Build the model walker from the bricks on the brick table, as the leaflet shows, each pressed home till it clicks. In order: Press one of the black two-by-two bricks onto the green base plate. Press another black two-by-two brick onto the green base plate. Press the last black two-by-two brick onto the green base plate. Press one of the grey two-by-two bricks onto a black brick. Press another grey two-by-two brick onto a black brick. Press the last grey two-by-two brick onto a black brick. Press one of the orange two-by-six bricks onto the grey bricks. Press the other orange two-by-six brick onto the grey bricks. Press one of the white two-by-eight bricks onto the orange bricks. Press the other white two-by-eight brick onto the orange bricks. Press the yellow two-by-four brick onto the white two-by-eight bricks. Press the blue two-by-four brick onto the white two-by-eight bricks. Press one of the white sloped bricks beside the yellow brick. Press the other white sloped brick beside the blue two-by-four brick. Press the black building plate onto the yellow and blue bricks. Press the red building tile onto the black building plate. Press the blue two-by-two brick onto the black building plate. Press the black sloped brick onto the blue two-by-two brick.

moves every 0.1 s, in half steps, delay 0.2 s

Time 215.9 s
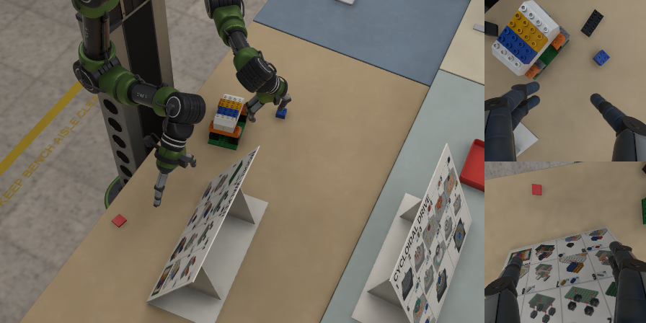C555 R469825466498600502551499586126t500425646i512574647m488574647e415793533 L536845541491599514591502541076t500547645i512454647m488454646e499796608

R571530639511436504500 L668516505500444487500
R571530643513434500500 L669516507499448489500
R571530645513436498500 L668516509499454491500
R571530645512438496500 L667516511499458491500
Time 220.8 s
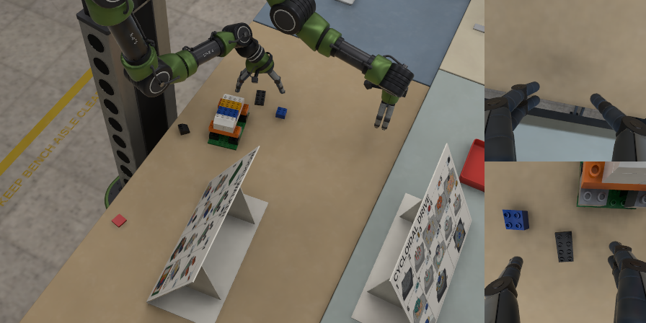C555 R530869587505600499401505515126t500427646i512572647m488572647e449794531 L625853546500600500536500593076t500547645i512454647m488454646e548776575

Rt500511500i500490500m500490500
Rt500512500i500489500m500488500
Rt500512500i500489500m500488500
Rt500512496i500489498m500489497
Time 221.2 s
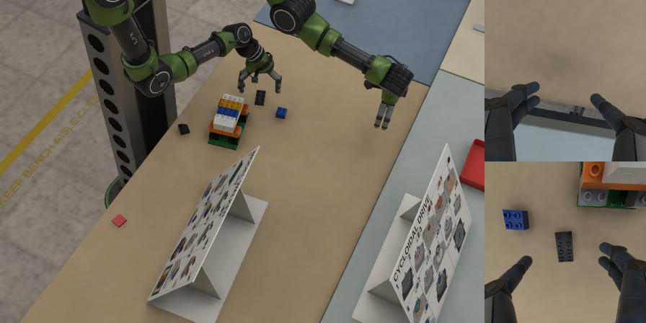C555 R530869587505600499401505515098t500442645i512557647m488557647e449794531 L625853546500600500536500593076t500547645i512454647m488454646e548776575

Rt500512491i500489493m500488492
Rt500514485i500488488m500487486
Rt500512488i500488486m500488487
Rt500511493i500489491m500490492
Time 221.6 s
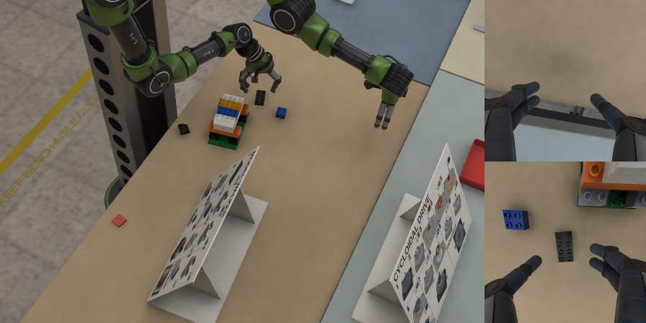C555 R530869587505600499401505515067t500458642i512543644m488541644e449794531 L625853546500600500536500593076t500547645i512454647m488454646e548776575

Rt500499500i500501500m500502500
Rt500507496i500495497m500495497
Rt500504499i500498498m500496499
Rt500503499m500498499
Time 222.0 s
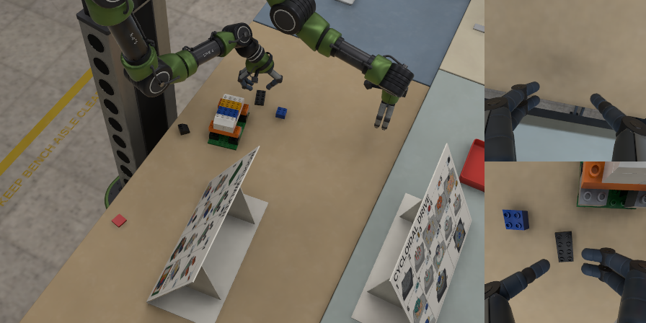C555 R530869587505600499401505515043t500470631i512530632m488529632e449794531 L625853546500600500536500593076t500547645i512454647m488454646e548776575

Rt500501500i500498499m500499500
Rt500507497i500493498m500494498
R497510501t500500501i500497500m500498500
R496528501t500503499i500498500m500497499
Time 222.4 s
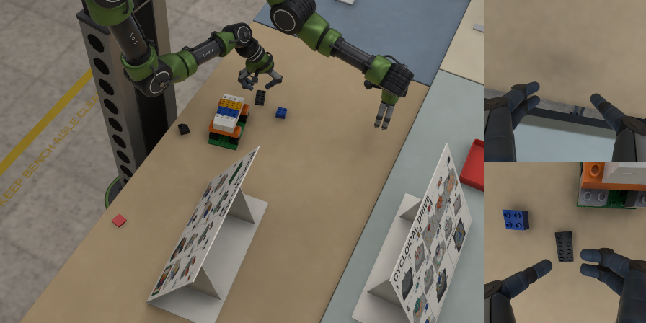C555 R530869587505600499401505515036t500474629i512527630m488527631e449794531 L625853546500600500536500593076t500547645i512454647m488454646e548776575

R496546501t500497502i500501501m500501501
R496552501
R497548501t500497501
R498536499m500501500
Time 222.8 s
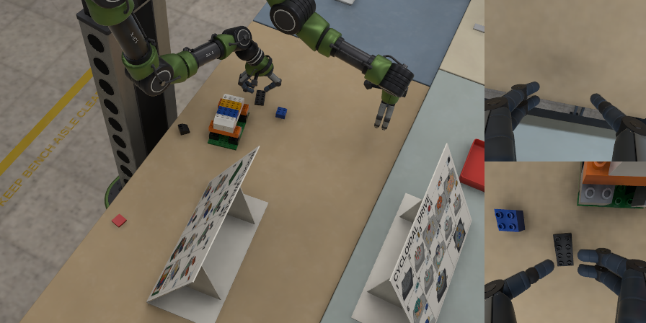C555 R530873587505600499401505515031t500476629i512525630m488524630e450794532 L625853546500600500536500593076t500547645i512454647m488454646e548776575

R498524499
hold
hold
hold
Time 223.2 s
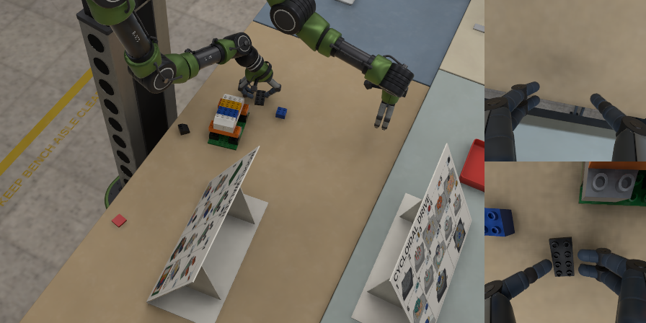C555 R530879587505600499401505515034t500474630i512525630m488525631e452793534 L625853546500600500536500593076t500547645i512454647m488454646e548776575

hold
Rt500505500i500495500m500495500
hold
Rt500505500i500495500m500495500
Rt500505500i500495500m500495500
Rt500505500i500495500m500495500
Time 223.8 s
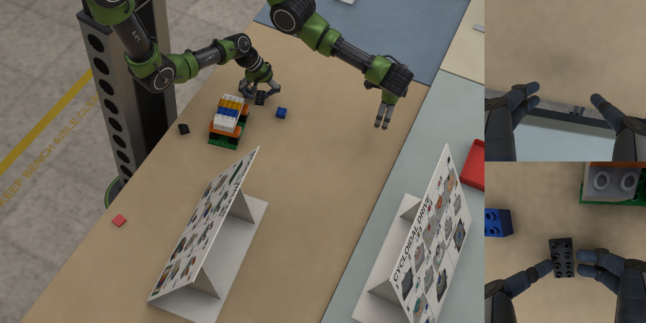C555 R530880587505600499401505515028t500477630i512522630m488522630e452793534 L625853546500600500536500593076t500547645i512454647m488454646e548776575

Rt500505500i500495500m500495500
Rt500505500i500495500m500495500
Rt500505500i500495500m500495500
Rt500501499i500499500m500499500
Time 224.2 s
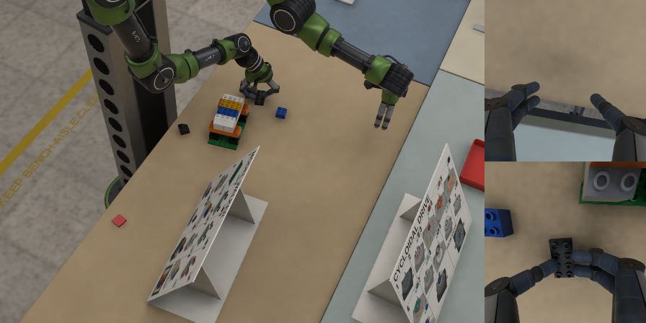C555 R530880587505600499401505515016t500483630i512516630m488516630e452793534 L625853546500600500536500593076t500547645i512454647m488454646e548776575

Rt500503497i500498498m500498498
Rt500504497
Rt500505497i500497498m500497498
Ri500497499m500497499
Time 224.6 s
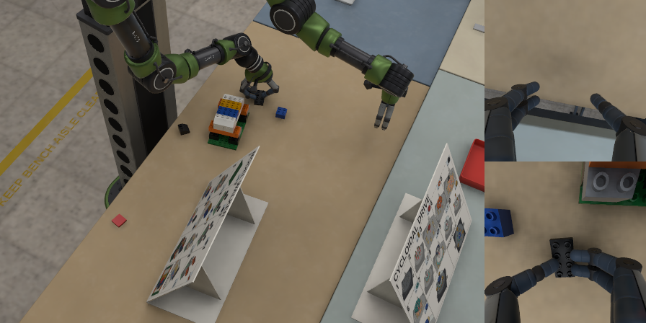C555 R530880587505600499401505515015t500483630i512515631m488515631e452793534 L625853546500600500536500593076t500547645i512454647m488454646e548776575

hold
hold
hold
R497496501
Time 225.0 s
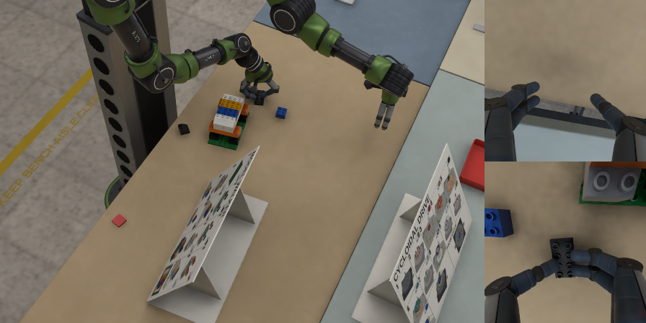C555 R530880587505600499401505515015t500484629i512515631m488515631e452793534 L625853546500600500536500593076t500547645i512454647m488454646e548776575

R497494501
R498490499
R498486499
R498482499
hold
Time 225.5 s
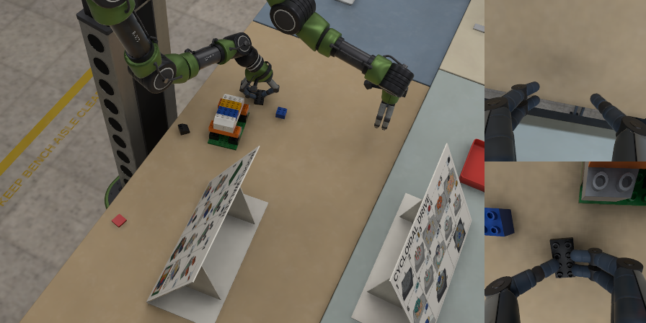C555 R530879587505600499401505515015t500484629i512515631m488515631e452793534 L625853546500600500536500593076t500547645i512454647m488454646e548776575

hold
hold
hold
R498476499
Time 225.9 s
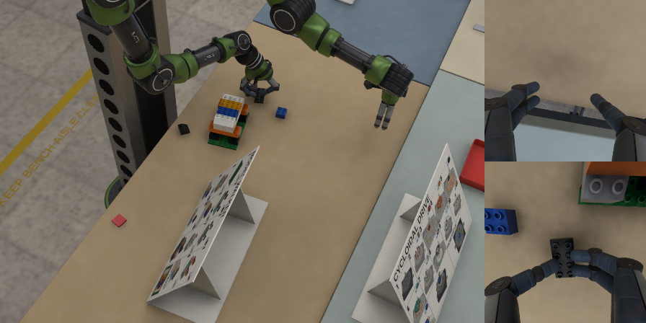C555 R530877587505600499401505515015t500484629i512515631m488515631e451793533 L625853546500600500536500593076t500547645i512454647m488454646e548776575

R496454499502502501500
R485426488505512504500
R473408474508524509500
R456394457510536514500
R446386443511540517500
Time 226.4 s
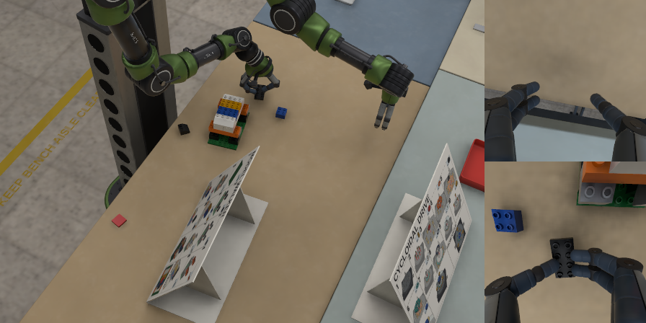C555 R530871586505600500401504517015t500484629i512515631m488515631e449794532 L625853546500600500536500593076t500547645i512454647m488454646e548776575

R434392427508534513500
R426404413504522508500
R419430396497508501500
R418452389491496495500t500504499i500496498m500496498
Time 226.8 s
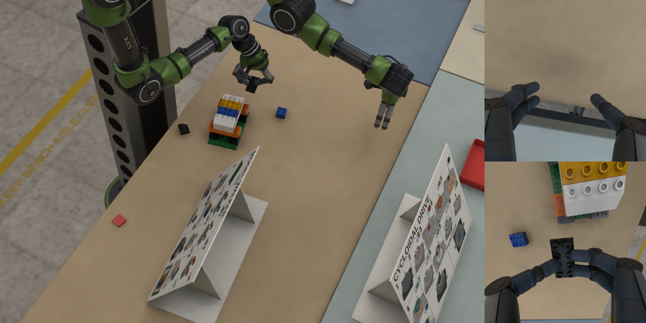C555 R522854578498600506407496536015t500484629i512515631m488515631e442796524 L625853546500600500536500593076t500547645i512454647m488454646e548776575

R421472390489486490500
R433482401487482487500
R448502423489482490500
R463520447492486493500 L498498499
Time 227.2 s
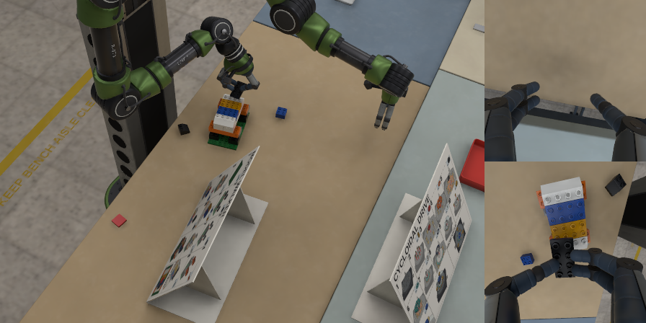C555 R510844562500600504407498537015t500484630i512515631m488515631e427796511 L625853546500600500536500593076t500547645i512454647m488454646e548776575

R478530471
R490530486
hold
R498510499498500499500
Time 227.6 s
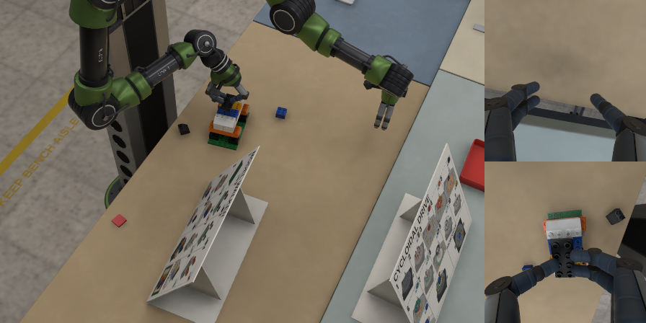C555 R503846551504600499404504529015t500483630i512515630m488515630e416793503 L625853545500600500536500593076t500547645i512454647m488454646e548776575

hold
hold
hold
hold
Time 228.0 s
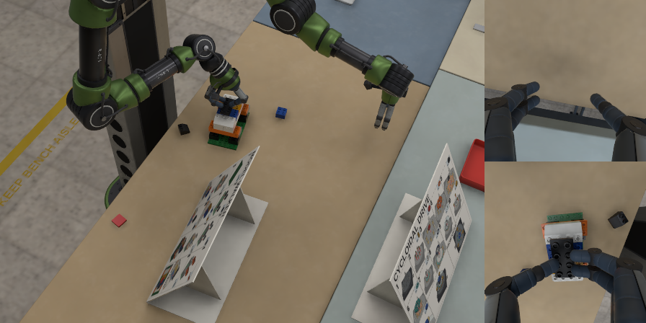C555 R503849550504600498404505528015t500483630i512515630m488515630e416793502 L625853545500600500536500593076t500547645i512454647m488454646e548776575

hold
R499500504
hold
hold
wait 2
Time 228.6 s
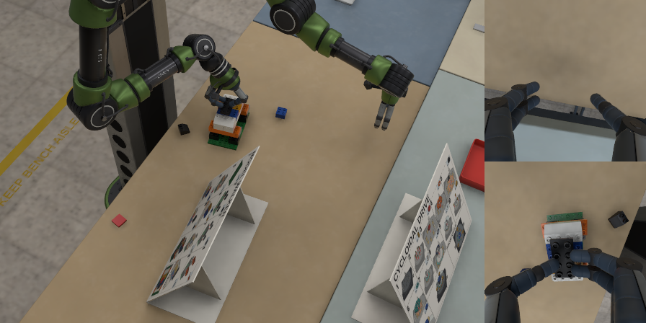C555 R503849550505600498404505528015t500483630i512515630m488515630e416793502 L625853545500600500536500593076t500547645i512454647m488454646e548776575

R498506499499500496500
R496512499
R496518499498500495500
R497518501
R497518501
R497514501
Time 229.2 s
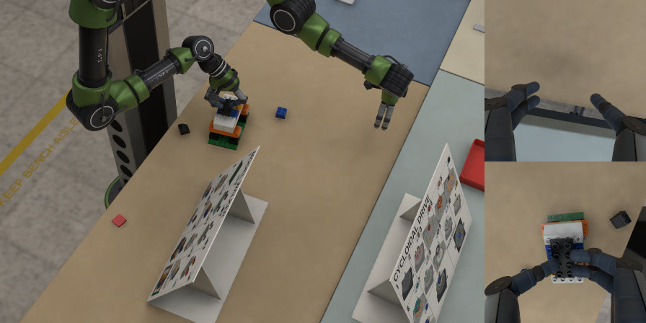C555 R503850550506600498404507528015t500483630i512515630m488515630e416793501 L625853545500600500536500593076t500547645i512454647m488454646e548776575

R498512499
R498510499
R498510499
R497512501
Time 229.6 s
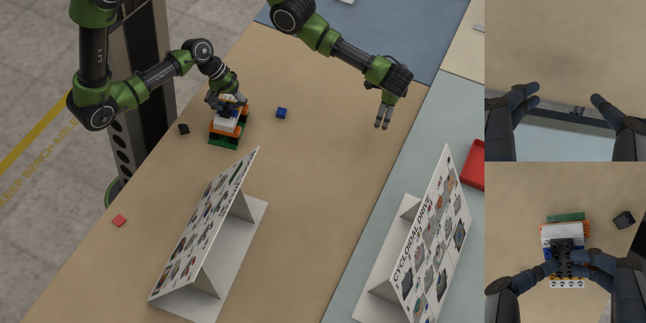C555 R502853550507600497404508528015t500483630i512515630m488515630e416793501 L625853545500600500536500593076t500547645i512454647m488454646e548776575

R497516501
R497520501t500505497i500498499m500498499
R497522501
R497524501
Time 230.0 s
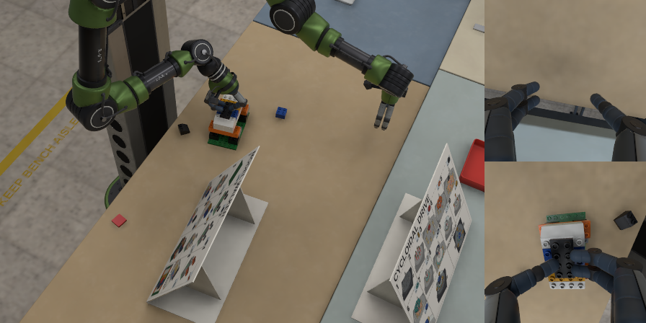C555 R503854550508600497404508528015t500483630i512515630m488515630e416793501 L625853545500600500536500593076t500547645i512454647m488454646e548776575

R497528501
R497528501
hold
R497522501
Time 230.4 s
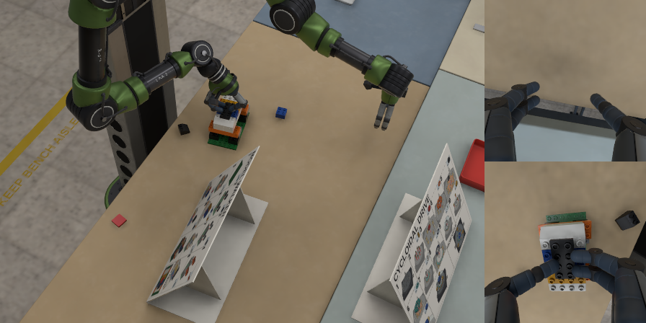C555 R503855550508600497404508528015t500484628i512516629m488516629e416793501 L624853545500600500536500593076t500547645i512454647m488454646e548776575

R497510501
R497500501
R497496501
hold
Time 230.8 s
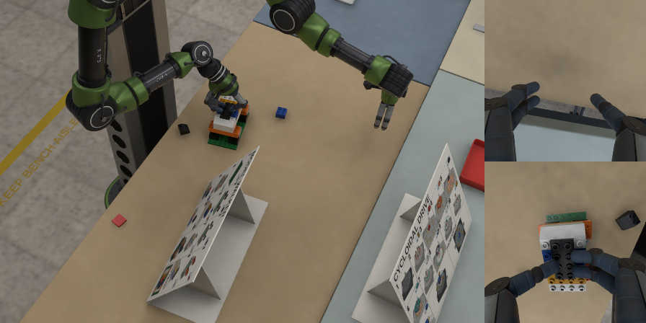C555 R503855550508600497404508528015t500484628i512516629m488516629e416793501 L624853545500600500536500593076t500547645i512454647m488454646e548776575

hold
hold
Rt500503498 L475492506501510503500
R497498501t500501500i500499500m500499500 L449488512502522507500
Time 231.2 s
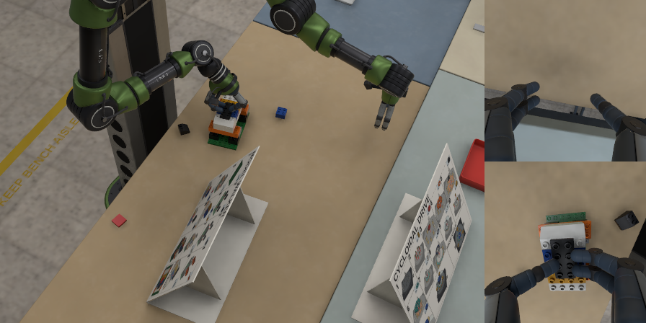C555 R503855550507600497404508528015t500484629i512516630m488516630e416793501 L625853546500600500536500593076t500547645i512454647m488454646e548776575

Rt500499500i500501500m500501500 L412480523501540511500
R497492501t500498500i500503500m500503500 L383472532501554511500
R497472501t500496500i500504500m500504500 L359466540499570510500
R496452494502504501500t500492500i500508500m500508500 L345462546498580506500
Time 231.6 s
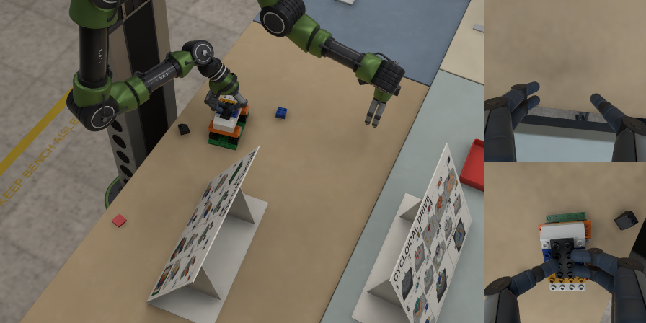C555 R503854550507600497404507528016t500484629i512516630m488516630e416793501 L616851547496600501548501588076t500547645i512454647m488454646e541782578

R481448464506526508500t500487500i500512500m500512500 L337458550495588502500
R464462426511556517500 L335456549494594500500
R444484394514582526500 L337454550494598498500
R429500376513600530500 L339452550495598496500
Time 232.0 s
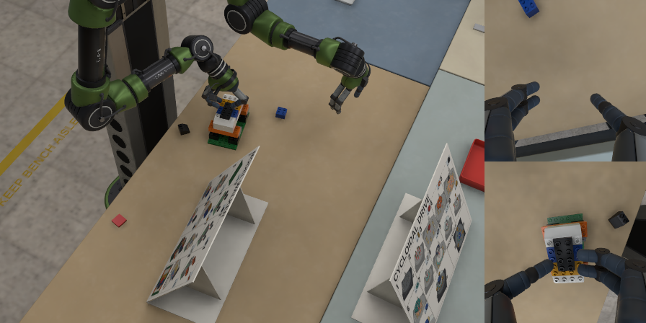C555 R501848548505600499406505535036t500473629i512526630m488526630e415793501 L592845554494600502581504559076t500547645i512454647m488454646e517794593

R418514370510608533500 L346454547496594494500
R413522371505612534500 L358456544496586494500
R410528374500612532500 L379464539496574494500
R411530378495612532500 L400470533497560497500
